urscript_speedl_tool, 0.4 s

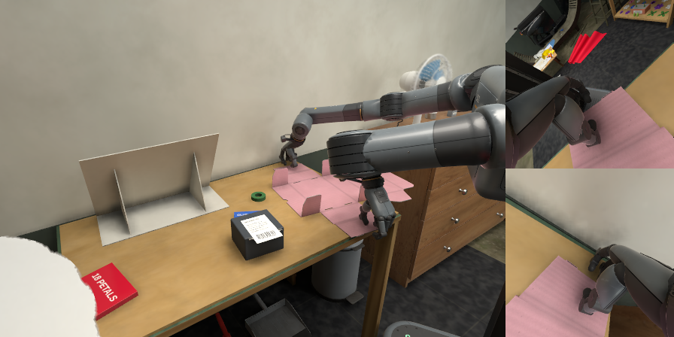R 148 580 1294, 7 99 -14, -37 15 92, 21, tips 17 21 108, 26 73 109, 6 44 75, -13 40 67. L 345 584 800, -6 99 15, -37 -16 91, 21, tips 17 -20 107, 26 -72 109, 6 -44 75, -13 -40 67. Base. Camera 592, -1 41 91, 100 3 0

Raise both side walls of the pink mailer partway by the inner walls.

speedl(in_tool([0.000, -0.039, 0.006, 0.06, 0.00, 0.00]), a=5) # right
rq_move(197) # right
set_thumb([0.000, 0.000, 0.000]) # right
set_index([0.000, 0.000, 0.000]) # right
set_middle([0.000, 0.000, 0.000]) # right
set_ring([0.000, 0.000, 0.000]) # right
speedl(in_tool([0.000, 0.037, 0.006, -0.04, 0.00, 0.00]), a=5) # left
rq_move(197) # left
set_thumb([0.000, 0.000, 0.000]) # left
set_index([0.000, 0.000, 0.000]) # left
set_middle([0.000, 0.000, 0.000]) # left
set_ring([0.000, 0.000, 0.000]) # left
set_base([0.000, 0.000, 0.000])
